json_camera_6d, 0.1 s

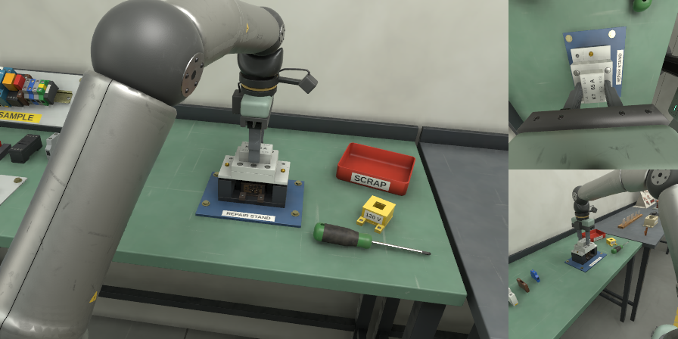R 3 -38 854, -4 84 54, -14 53 -84, 40. Camera 535, 4 -84 -54
{"arm": {"position": [0.003, -0.038, 0.854], "rotation": [0.990, 0.103, -0.096, -0.136, 0.527, -0.839], "gripper": 0.040}}

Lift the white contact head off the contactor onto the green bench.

{"arm": {"position": [0.004, -0.044, 0.851], "rotation": [0.990, 0.103, -0.096, -0.136, 0.529, -0.837], "gripper": 0.000}}
